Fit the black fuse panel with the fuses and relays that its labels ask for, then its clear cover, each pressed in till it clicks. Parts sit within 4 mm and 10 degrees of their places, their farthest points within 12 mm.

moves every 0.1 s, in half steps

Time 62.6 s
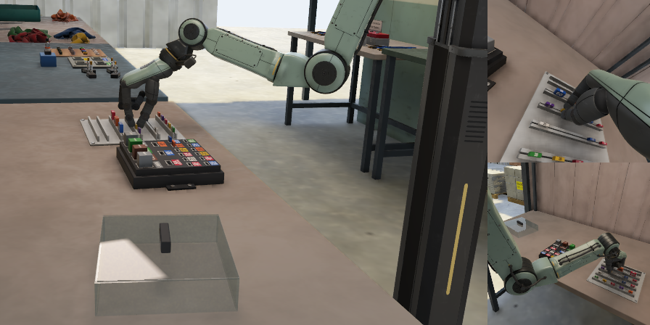C517 R438594638491600499401491486000t519546650i522567651m508552589r487548580e554554625

Rt501509496i502490496m500500498r500501497
Rt502515494i503485494m500500496r500500496
Rt502516494i503485494
Ri502485494m500500496r500500497
Rm500500496r500500497
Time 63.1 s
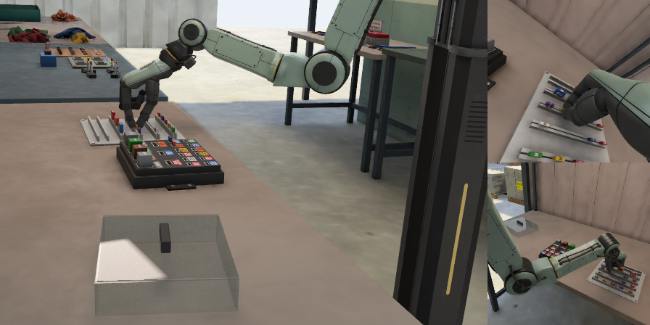C517 R438594638491600499401491486000t520547648i523565650m508552585r487548576e554554625

Rm500500496r500500497
R500498500m500500496r500501497
R500486500m500500496r500501497
R502470496
R510454483m500500497r500501497
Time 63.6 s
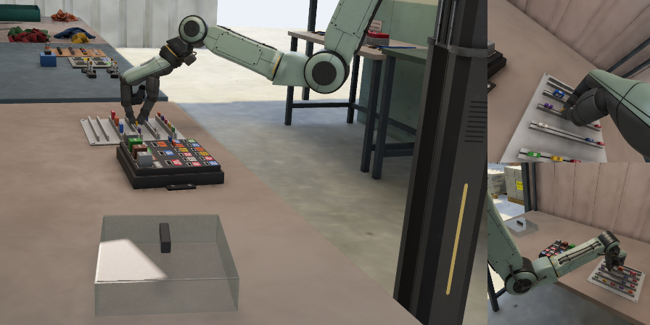C517 R438591638491600499401491486000t519547648i522565650m508553579r487550571e554554625

R520446464
R532460439500500502500m500501498r500501498
R544480420r500501498
R549492412500500502500
R547498412
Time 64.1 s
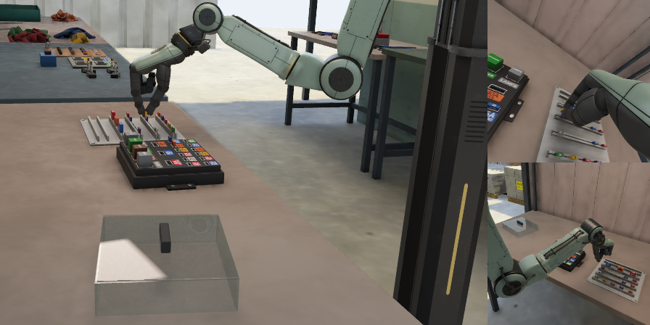C517 R447582620490599500401490486000t519547648i522565650m508554576r487551567e563556620

R547502412498500502500
R547502412498500502500
R546500414498500502500
R546500414498500502500
R547502412500500502500
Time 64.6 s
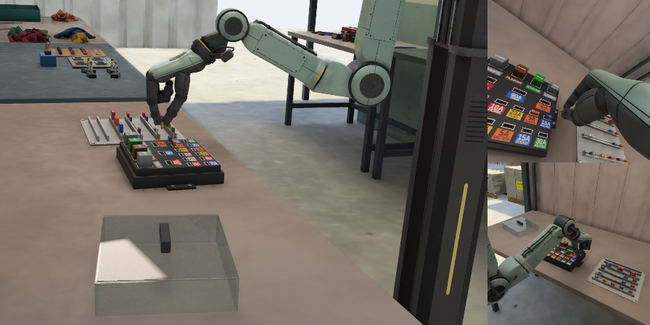C517 R460582596487599499402487487000t519547648i522565650m508554576r487551567e577558616

R546504414500500502500
R541508424498500502500
R534514439498500502500
R520520464
R507522485
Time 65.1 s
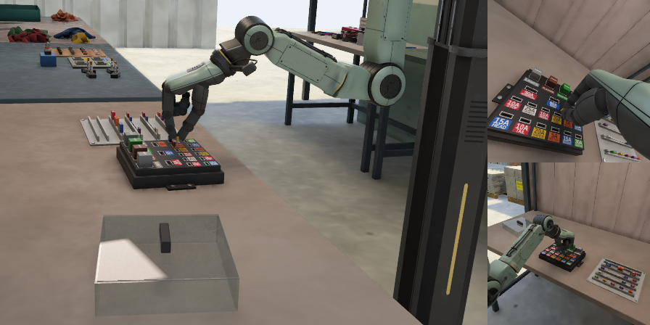C517 R470585578485599499402485488000t519547648i522565650m508554576r487551567e584558618

R502514496
hold
R500500500
hold
hold
R498502500498500502500
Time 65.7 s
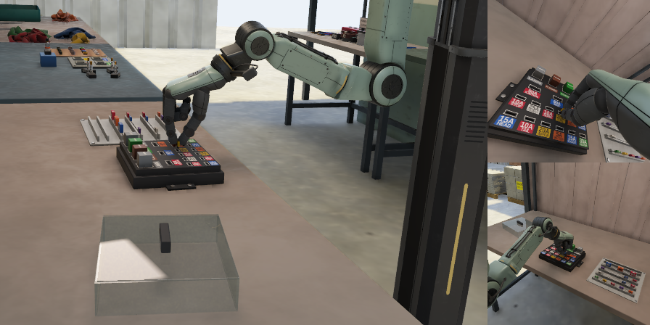C517 R470587577485599499402485487000t519547648i522565650m508554576r487551567e584558618

R498504500
R502506500498500502500
R502508500
R500508500
R500508500t503514495r500501500
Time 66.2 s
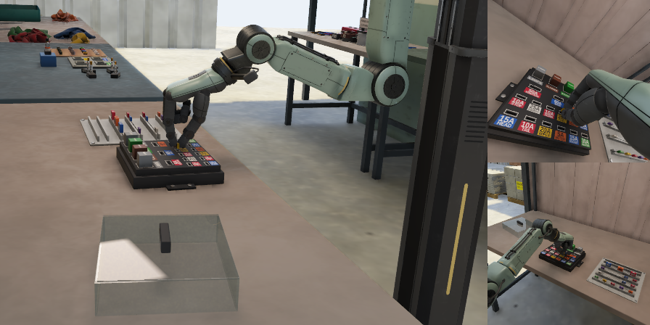C517 R470588577484599497402484488000t519547648i522565650m508554576r487551567e586558618

R500508500
hold
hold
R500506500500500496500t504522491i504478490r500499501
R500508500503500492500t505528488i505472487
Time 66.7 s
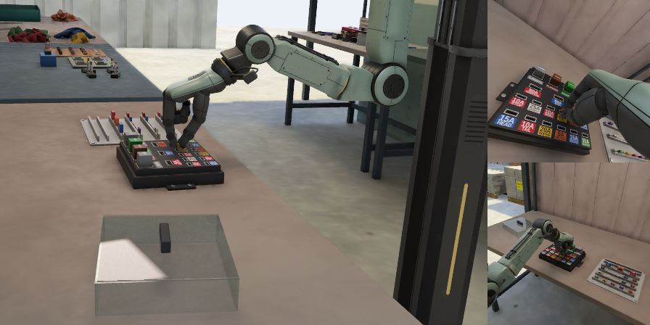C517 R470588577485599497402485488000t520548648i524565650m508554576r487552568e585558618

R498514500503500488500t505528488i505471486
R498518500502500484500
R500518500502500484500r500501499
R500520500503500486500
R502522502503498490500
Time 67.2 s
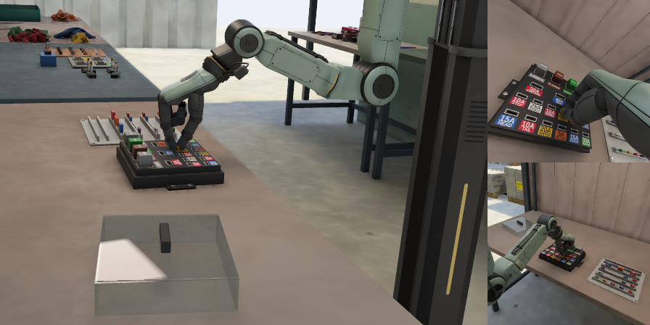C517 R470590577496600499401496487000t519548648i522565650m508553576r487552567e579558616

R504522502t504528488
R504522502500500496500
hold
hold
R502516502t502514495i503485494
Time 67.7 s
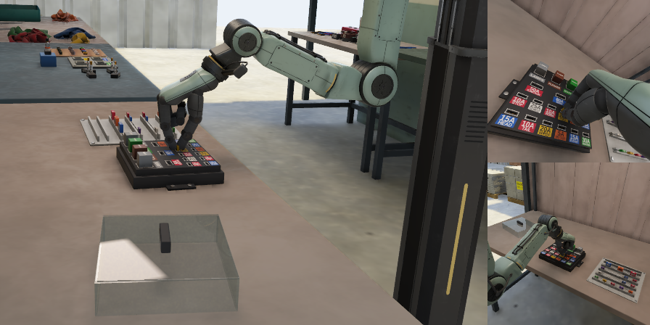C517 R470590577496600498401496487000t519549648i522565650m508553576r487552567e578558616

R502510502t500501500i500499500
R500504500t500499500i500501500
R500500500
R500498500t500500499i500500499
R498494502t500500499i499501500
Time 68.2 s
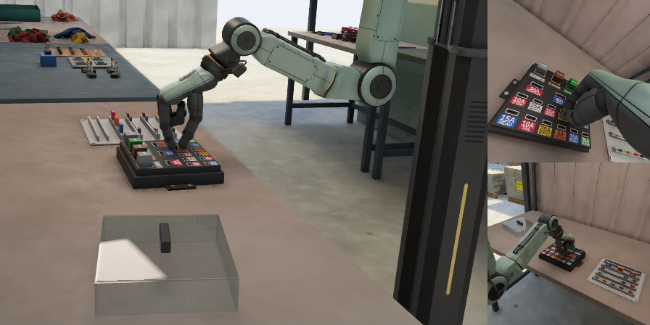C517 R470589577498600499401498487000t518546648i522568650m508554576r487552567e578558615

R498482504t500496500i499505500m500500501r500500501
R495472514t501490500i499510499m500499506r500498505
R486474541t501490501i499508500m500499505r500499506
R477482568500500502500m500499509r500499506
R472492588r500499506
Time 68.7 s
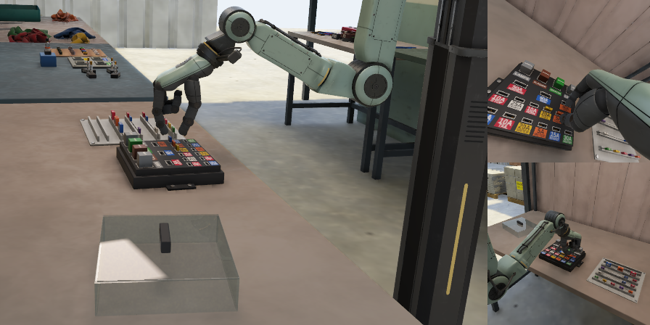C517 R466584588497600499401497487009t519536648i521577650m509552584r487551574e576558615

R467498595m499500506r500499505
R467500597502500502500r500498505
R467500597m500500503
R467500597502500502500
R466500599
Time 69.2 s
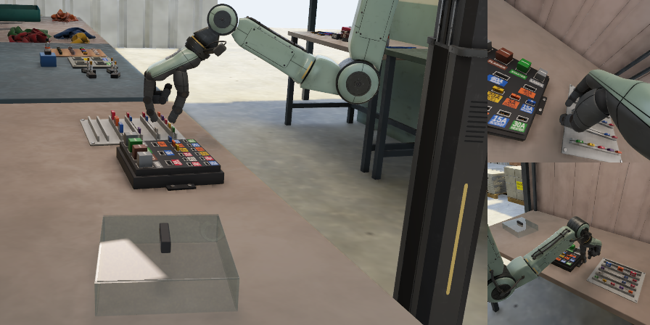C517 R457583615496600499401495486010t519535649i521577650m508552589r487548579e570557618

R466500599502500502500
R467500597
R467500595502502502500
R467500595502502504500
R467498597
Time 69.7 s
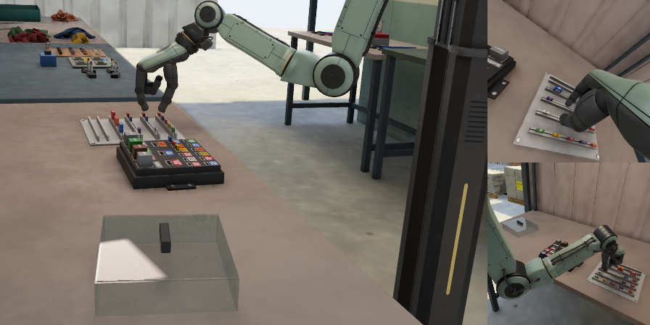C517 R448584642493600499401493487010t519535649i521577650m508552589r487548579e559555624

R467498597500500502500
R467500597500500502500
R469504595502500502500
R472508586502500502500
R477514572502500502500
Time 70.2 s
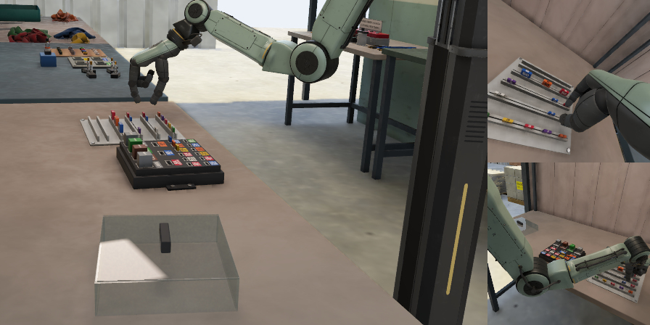C517 R439585668492600499401492486010t519535649i521577650m508552589r487548579e547550636

R486518545
R492520519
R498514504
hold
hold
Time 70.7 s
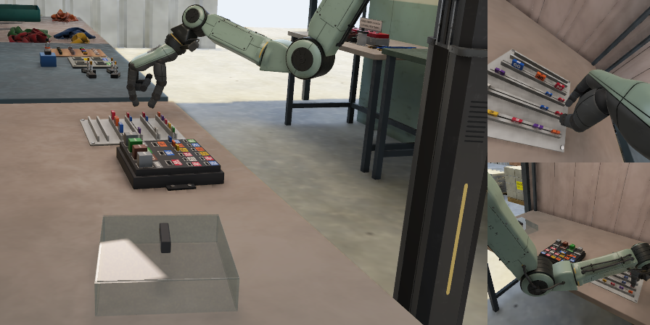C517 R438588672492600499401492486010t519535649i521577650m508552589r487548579e545548639

hold
R500512496t500502500i500498500
R501522494t500505500i501495500
R501524494i501495500
R500520498t500505500i501494500
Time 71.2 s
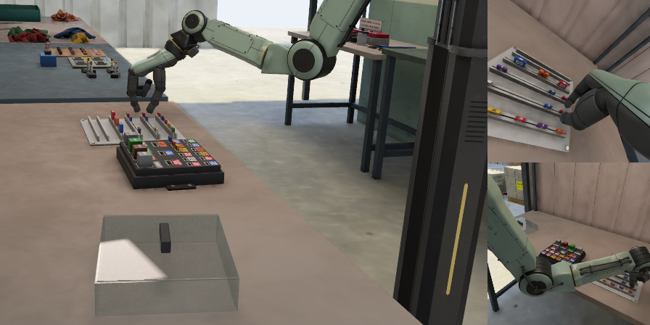C517 R438592671492600499401492486003t520540649i522572650m508552590r487548579e545549638

R500514500t500504500i500495500
R500508500t500504500i500495500
Rt500504500i501494500
Rt500504500i501494500
Rt500504500
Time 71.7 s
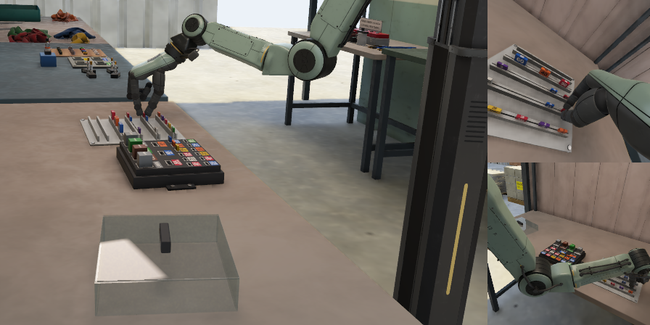C517 R438594671491600499401491486000t520544649i522566651m508552590r487548579e546549638

Rt500503499i500496498
Rt501509497i502491496m500500497r500500498
Rt501514495i502486494m500499496r500500496
Rt502515494i503485494
Rt501515495m500500496r500500496
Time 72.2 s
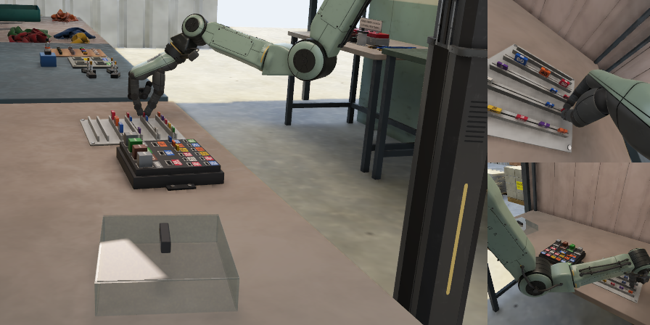C517 R438594671492600499401492486000t520546648i523564650m508551586r487548576e546549638

R500496500m500500496r500500497
R500484500m500500496r500500497
R500468496t502514495m500500496r500501497
R508452477
R516448453m500500496r500501497
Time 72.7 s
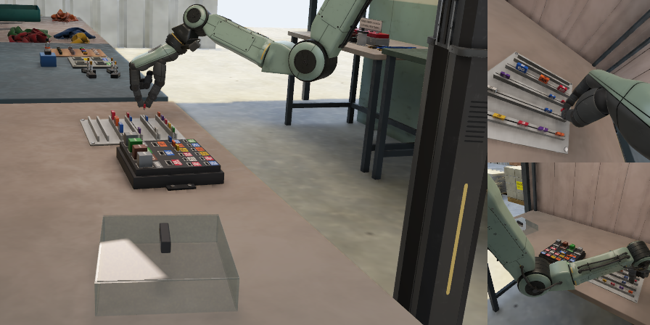C517 R439586668491600499401491486000t520546648i523564650m508552580r487549571e546549637

R525462428
R531482409500498498500m500501497r500501497
R534494401
R534500401500498498500
R534502401m500502499r500502499
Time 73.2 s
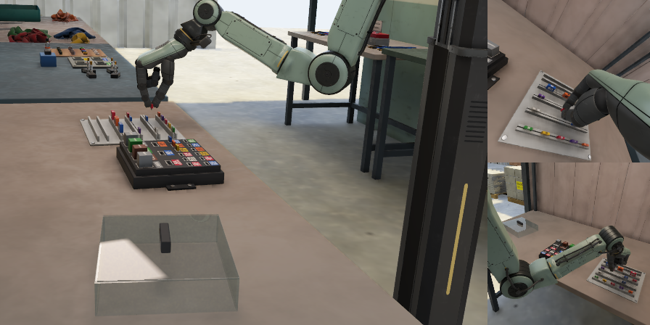C517 R447582643492600501401492485000t520546648i523564650m508553576r487550568e557554626

R534502401
R534500401498498498500
R533500403
R533502403500498498500
R531500403500498498500
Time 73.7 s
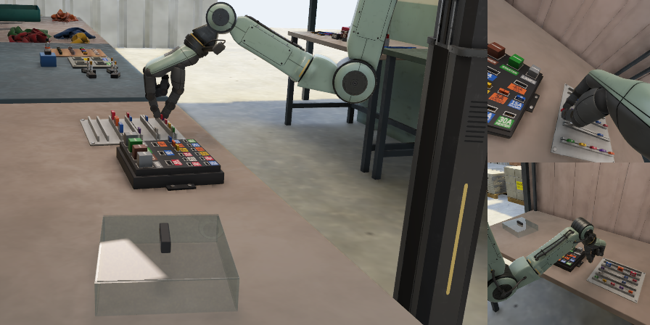C517 R457582615493600501401494484000t520546648i523564650m508554576r487552567e569557619

R532500401
R534500401498498498500
R533500403500498498500
R533502403
R534500401498498498500
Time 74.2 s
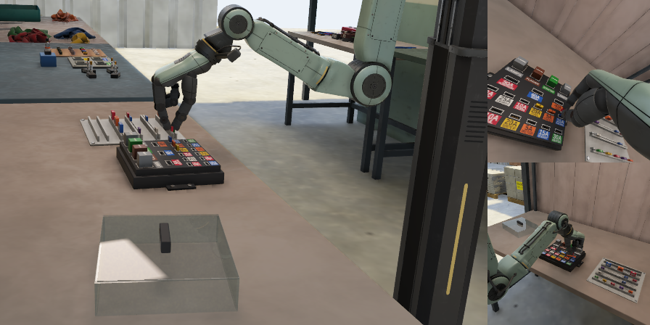C517 R466582588494600502402495483000t520546648i523564650m508554576r487552567e576558616

R533502403t503514495
R530508414
R525514428500500498500
R514520455
R506522480
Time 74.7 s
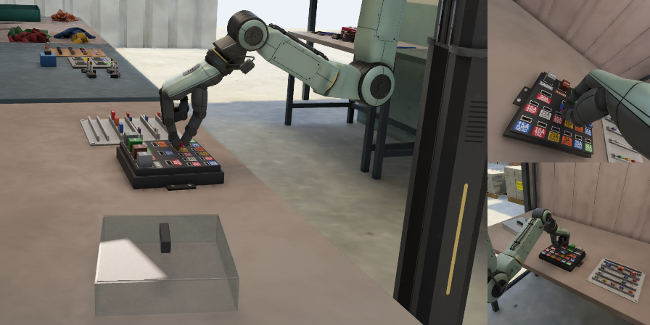C517 R472586569496600502402496483000t520546648i523564650m508554576r487552567e576558614

R502514496
R500504500498498500500
R500500500
hold
hold
R502502502500506504500
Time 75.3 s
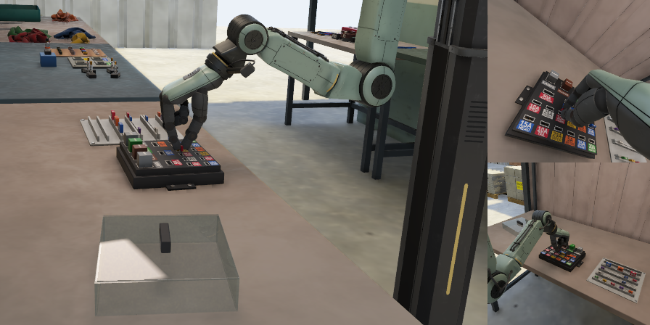C517 R472587569496600501402496482000t520546648i523564650m508554576r487552567e577558614

R504504504499510508500
R504506502
R502506500
R500508500
R500510500500500500500
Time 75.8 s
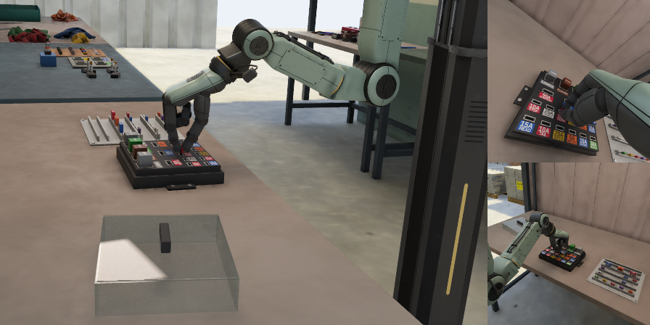C517 R473588569492600501401492487000t520547648i523565650m508554576r487552567e579558616

hold
hold
hold
R502508500500500498500t504517494i502482493
R502510502500500496500t505526489i504473487m500500501r500499501
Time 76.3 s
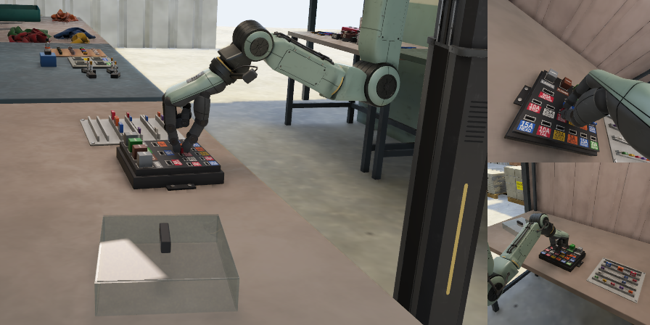C517 R473588569492600501401492487000t520547648i523565650m508554576r487552567e580558616

R502514502501500494500t505527488i505471486r500499500
R502518502501500492500t505527488
R502522502503500492500m500500499
R502524502503500494500
R504524502
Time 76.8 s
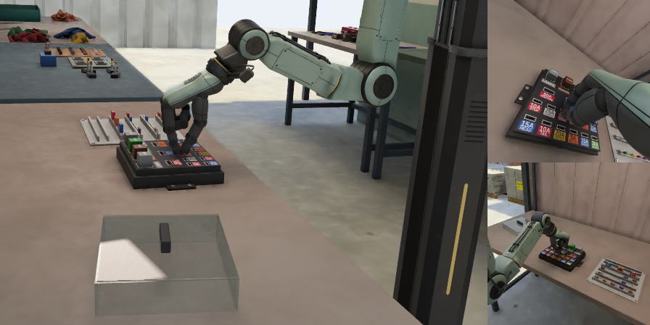C517 R473589569496600501401496487000t520548647i522565650m508554576r487551567e578558615

R504524502t504527489i506470486r500501500
hold
hold
R502516502t503521492i505477490
R502510502t502514495i503484493
